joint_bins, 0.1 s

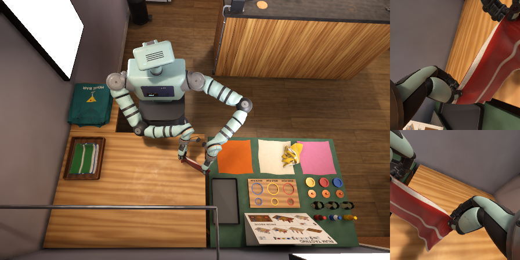R joints 63 -10 -59 79 67 -146 170, 425 150 175, 13 17 -98, 82 -57 1, 0, tips 13 36 102, 17 49 104, 4 49 104. L joints 67 77 -78 108 70 -45 35, 515 286 174, 13 18 -97, -82 57 0, 1, tips 13 -36 103, 17 -48 105, 3 -50 104. Torso joints 316. Base. Camera 769 144 1495, -37 6 -93, 4 100 4

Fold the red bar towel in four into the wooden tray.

135 125 122 122 131 135 132 0 128 128 128 128 128 128 128 128 128 126 133 128 129 128 133 123 0 128 128 128 128 128 128 128 128 128 128 128 128 128
